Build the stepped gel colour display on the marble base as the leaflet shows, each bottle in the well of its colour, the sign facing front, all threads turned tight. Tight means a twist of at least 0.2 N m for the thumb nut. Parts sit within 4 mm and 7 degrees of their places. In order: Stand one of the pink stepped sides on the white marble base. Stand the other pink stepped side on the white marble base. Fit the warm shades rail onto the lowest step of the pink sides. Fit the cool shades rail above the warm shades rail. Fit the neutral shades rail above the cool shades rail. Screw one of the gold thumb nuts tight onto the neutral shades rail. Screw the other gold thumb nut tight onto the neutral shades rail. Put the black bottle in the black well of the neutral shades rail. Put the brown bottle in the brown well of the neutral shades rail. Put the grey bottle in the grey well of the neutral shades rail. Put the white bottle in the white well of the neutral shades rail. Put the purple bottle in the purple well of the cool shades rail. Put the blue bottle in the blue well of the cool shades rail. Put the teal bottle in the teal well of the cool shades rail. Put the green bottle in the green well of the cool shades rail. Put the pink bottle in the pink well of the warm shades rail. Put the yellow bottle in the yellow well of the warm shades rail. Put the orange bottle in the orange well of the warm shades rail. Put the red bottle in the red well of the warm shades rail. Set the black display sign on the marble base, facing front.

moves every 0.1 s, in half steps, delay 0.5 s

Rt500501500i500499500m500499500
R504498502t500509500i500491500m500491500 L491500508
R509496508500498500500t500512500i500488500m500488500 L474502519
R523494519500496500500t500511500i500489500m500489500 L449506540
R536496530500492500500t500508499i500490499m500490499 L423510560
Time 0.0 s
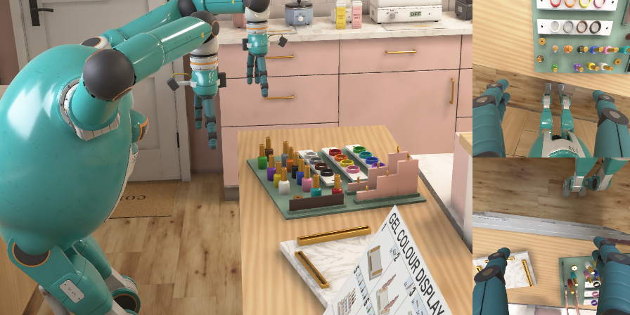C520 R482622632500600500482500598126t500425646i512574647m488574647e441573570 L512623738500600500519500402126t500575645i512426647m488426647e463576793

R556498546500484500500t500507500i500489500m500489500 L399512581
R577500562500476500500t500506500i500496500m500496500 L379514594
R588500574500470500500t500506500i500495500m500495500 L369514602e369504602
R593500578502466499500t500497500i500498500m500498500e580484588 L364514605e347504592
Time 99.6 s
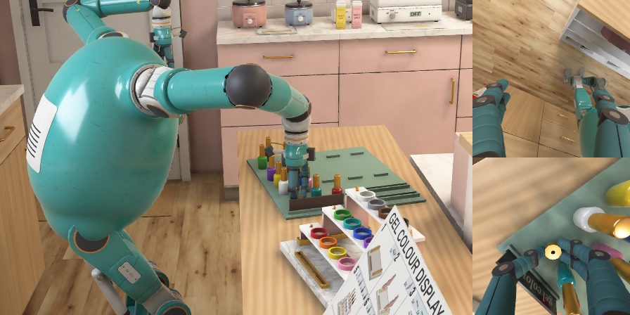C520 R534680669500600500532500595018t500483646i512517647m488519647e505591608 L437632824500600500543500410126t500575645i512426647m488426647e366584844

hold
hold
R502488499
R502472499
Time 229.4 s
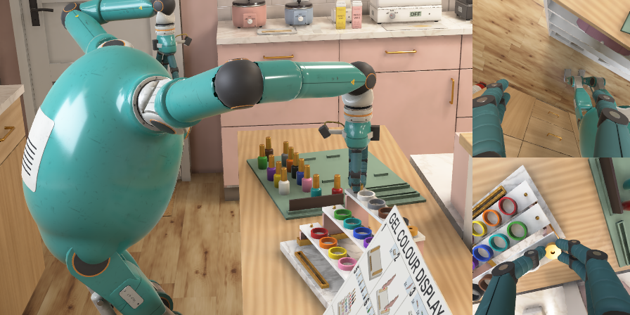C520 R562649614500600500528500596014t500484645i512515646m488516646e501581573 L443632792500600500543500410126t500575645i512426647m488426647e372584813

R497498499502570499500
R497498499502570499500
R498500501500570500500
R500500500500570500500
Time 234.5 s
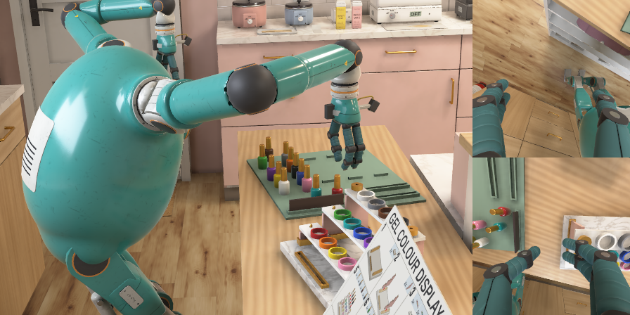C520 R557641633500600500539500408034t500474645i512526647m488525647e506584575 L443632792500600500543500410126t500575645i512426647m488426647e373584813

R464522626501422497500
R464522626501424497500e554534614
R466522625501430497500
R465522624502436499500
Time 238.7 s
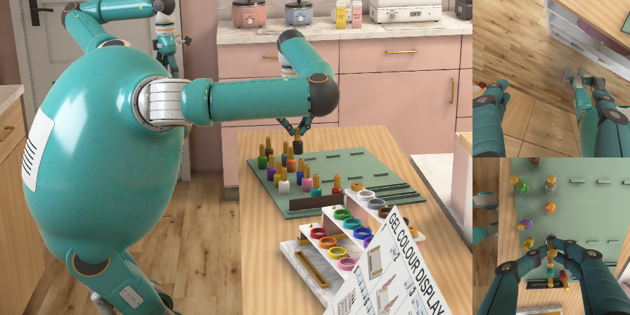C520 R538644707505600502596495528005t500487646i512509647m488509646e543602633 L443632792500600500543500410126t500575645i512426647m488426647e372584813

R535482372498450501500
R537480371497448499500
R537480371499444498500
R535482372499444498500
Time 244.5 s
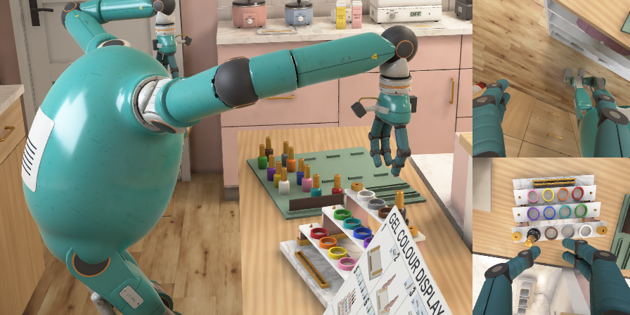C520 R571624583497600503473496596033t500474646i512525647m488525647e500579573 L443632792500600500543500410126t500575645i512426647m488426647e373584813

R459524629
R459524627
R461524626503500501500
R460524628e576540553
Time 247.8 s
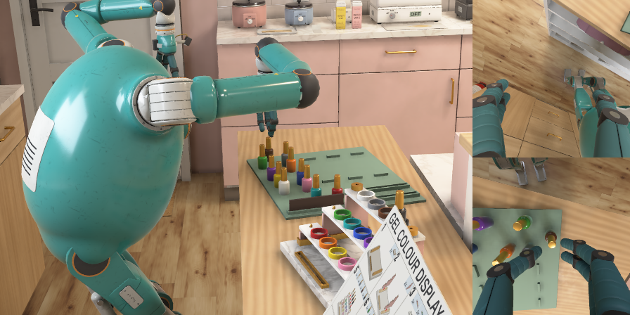C520 R520660748498600505472495596026t500478646i512521647m488521647e536611673 L443632792500600500543500410126t500575645i512426647m488426647e372584813

R500500500t500506500i500493500m500494500
Rt500503499i500497499m500498499
Rt500506497i500494497m500496498
R500502500t500509495i500492495m500493496
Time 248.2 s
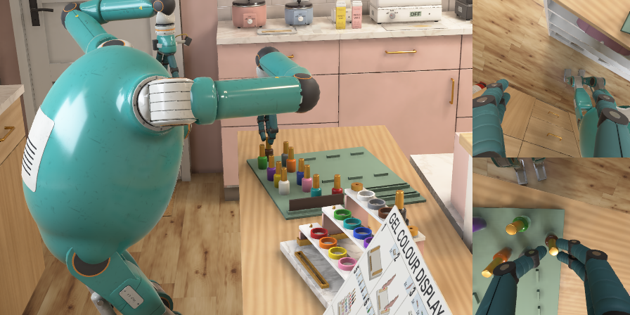C520 R520666748498600505472495596012t500485646i512514647m488515647e536613672 L443632792500600500543500410126t500575645i512426647m488426647e372584813

Rt500510495i500491496
Rt500511495i500490496m500492497
hold
hold
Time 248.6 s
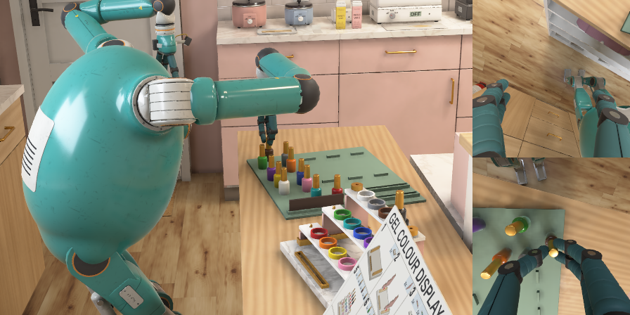C520 R520666748498600505472495596006t500488647i512511648m488512648e536613672 L443632792500600500543500410126t500575645i512426647m488426647e372584813

R500488500
R500472500
R501448497
R502428492i500493497
R508406474499500498500
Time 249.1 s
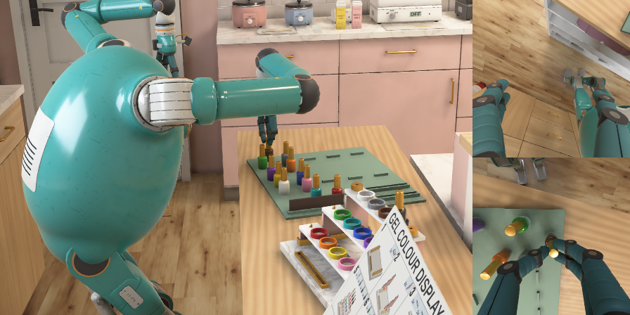C520 R520667748498600505472495596004t500489645i512510647m488511647e536614672 L443632792500600500543500410126t500575645i512426647m488426647e372584813

R515394454i500496499
R524406424500504500500
R532430399500506500500i500499500m500490496e523448404
R537456382498508501500e520450378
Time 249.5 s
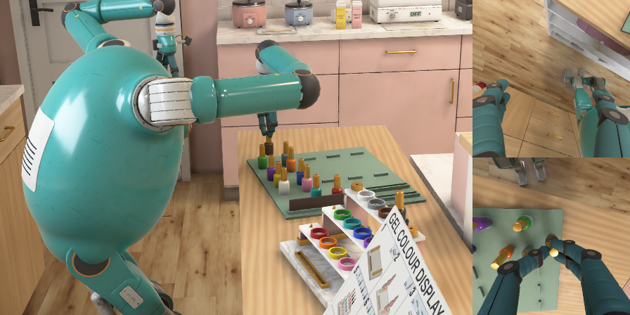C520 R520659748498600505472495596002t500490645i512507646m488511647e536611672 L443632792500600500543500410126t500575645i512426647m488426647e372584813

R539474374498510501500e513470369
R540486372499512503500
R539490370498514501500
R540488372498514501500
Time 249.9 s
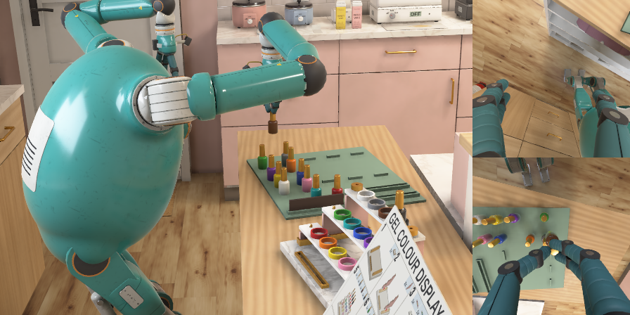C520 R524639735499600505474495596001t500491645i512505646m488512647e539600664 L443632792500600500543500410126t500575645i512426647m488426647e372584813

R540488372498514501500
R540490372498514501500
R540490372500516500500e441480377
R541488373500516500500e430476386
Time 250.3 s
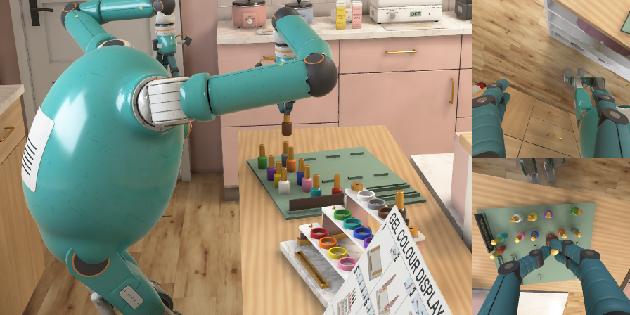C520 R532633708499600506481494598001t500491645i512505646m488512647e542594637 L443632792500600500543500410126t500575645i512426647m488426647e372584813

R539486374498516501500e424474398
R538488373498516501500
R540488372500516500500i500501500m500489495
R541488373500514500500
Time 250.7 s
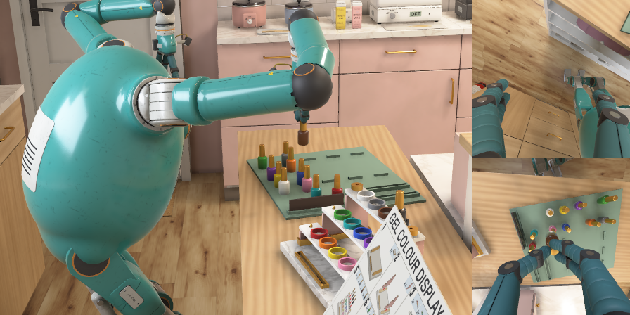C520 R541630680499600506492494600001t500491645i512505646m488512647e536593609 L443632792501600500543500410126t500575645i512426647m488426647e372584813

R542488372498514501500
R541488373498514501500t500506498m500490496
R541488373499512498500t500505498i500501501
R540488372499512498500t500506498
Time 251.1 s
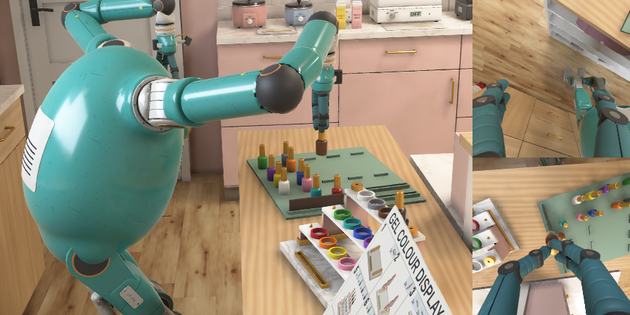C520 R549628653500600507504493600001t500491645i512505646m488512647e520587585 L443632792501600500543500410126t500575645i512426647m488426647e372584813

R540488372497512499500t500508496m500489495
R541490373498510501500i500500501m500488495
R541496373498508501500
R535510388
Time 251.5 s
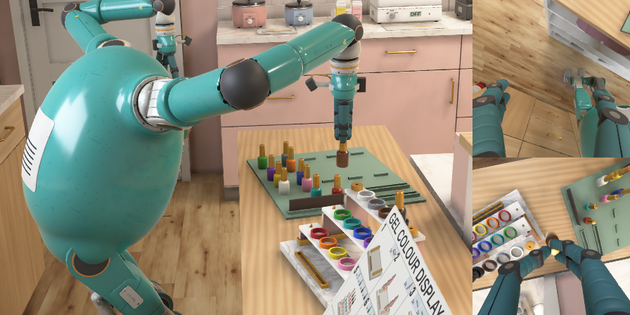C520 R558625625500600507515493599001t500491645i512506645m488512647e503581574 L443632792500600500543500410126t500575645i512426647m488426647e372584813

R528522408499502498500
R520528442
R511528471
R504522491t500506497i500501500m500489495
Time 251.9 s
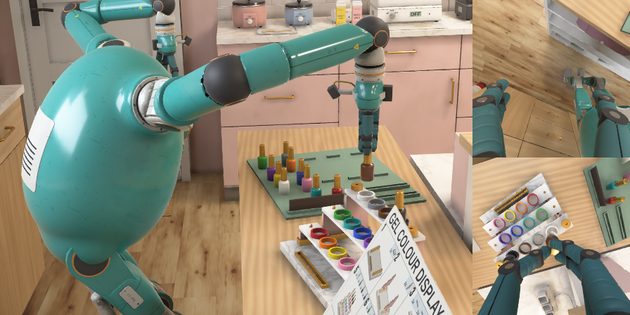C520 R566623597500600508522492597001t500491645i512506646m488512647e496578572 L443632792500600500543500410126t500575645i512426647m488426647e372584813

R501514497t500505498i500502500m500490496
R500510500
R500506500
R501504502
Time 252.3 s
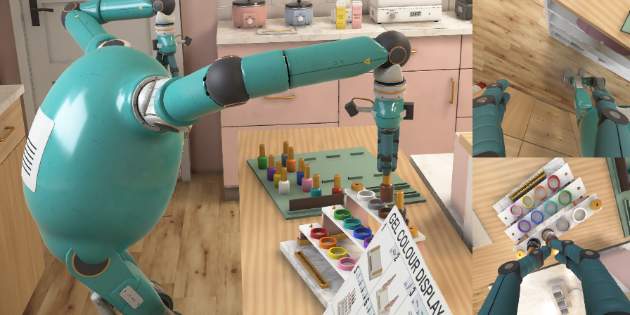C520 R571627580501600508524492597001t500491645i512506646m488512647e497579572 L443632792500600500543500410126t500575645i512426647m488426647e372584813

R501504502
hold
hold
hold
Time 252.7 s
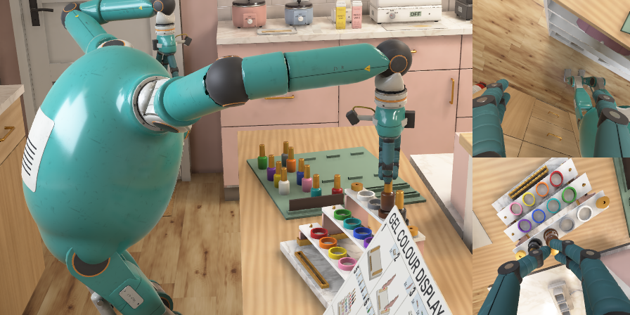C520 R572630579501600507524493597001t500491645i512506646m488512647e497579572 L443632792500600500543500410126t500575645i512426647m488426647e372584813

hold
R500500500
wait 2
R499500498
R498502497
R498504497
R500508500
R500510500
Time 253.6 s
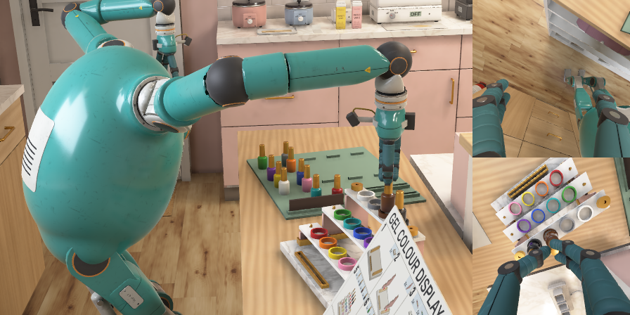C520 R572631579501600507524493597001t500491645i512506646m488512647e497579572 L443632792500600500543500410126t500575645i512426647m488426647e373584813

R500512500
R500512500
R500508500
hold
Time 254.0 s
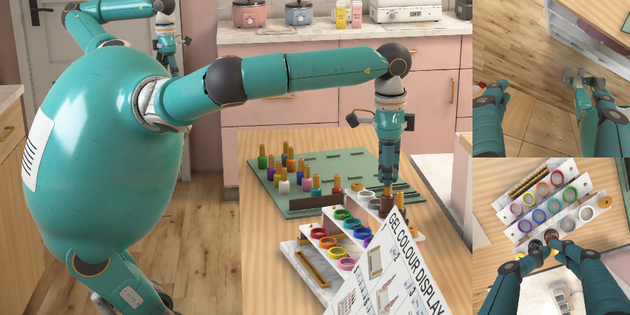C520 R571632579501600507524493597001t500491645i512506646m488512647e496579572 L443632792500600500543500410126t500575645i512426647m488426647e373584813

Rt500506498
Rt500507497m500489495
Ri500501501m500490496
R500504500t500503498m500495498
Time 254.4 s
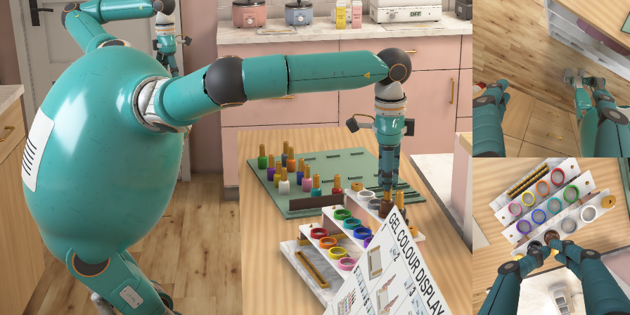C520 R572634579501600507524493597001t500491645i512506646m488512647e496579572 L443632792500600500543500410126t500575645i512426647m488426647e373584813

Rt500499500i500501500m500501500
Rt500498500i500502500m500502500
Rt500497500i500504500m500503500
R500502500t500496500i500505500m500504500
R500498500t500490500i500515501m500509500
R502490499t500486500i500519501m500514499
R501480502i500523501m500513498
R496466516i500519501m500510499
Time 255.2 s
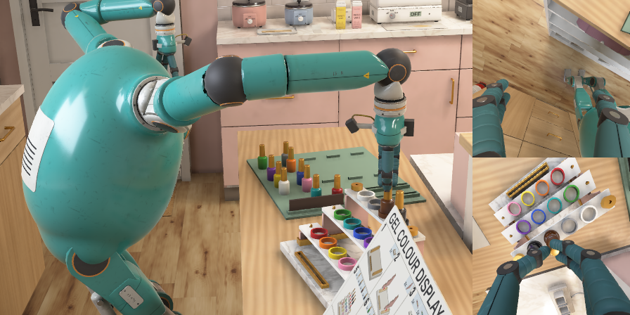C520 R571634579501600507524493597003t500489645i512506645m488514647e496579572 L443632792500600500543500410126t500575645i512426647m488426647e373584813

R490456538t500498501i500505501m500499500
R482470573i500497501m500495501
R474494607i500494500
R467514627
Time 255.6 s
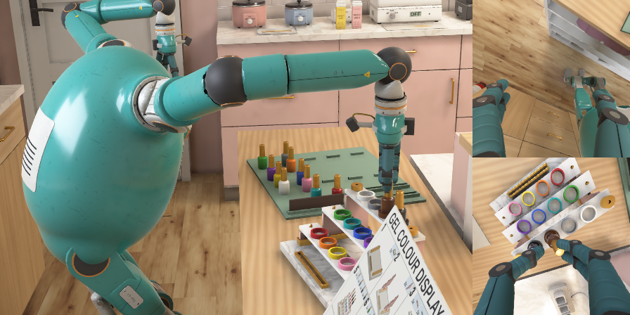C520 R572633579501600507524493597027t500478645i512519646m488526647e496579572 L443632792500600500543500410126t500575645i512426647m488426647e373584813

R464524631
R466528630
R466528630i500499500
R466526630
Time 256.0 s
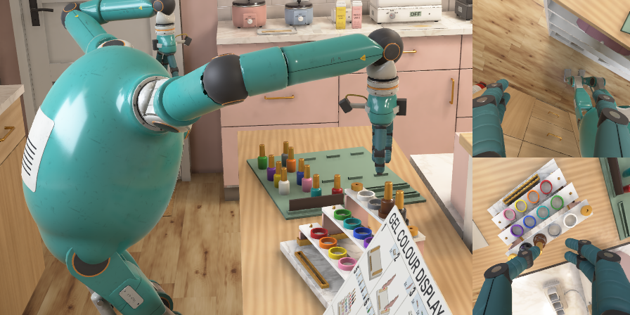C520 R569626590501600507524493597037t500474646i512528647m488527647e496578572 L443632792500600500543500410126t500575645i512426647m488426647e373584813

R466526630
R468526629e577540542
R468526629e581540553
R468526629e583540565
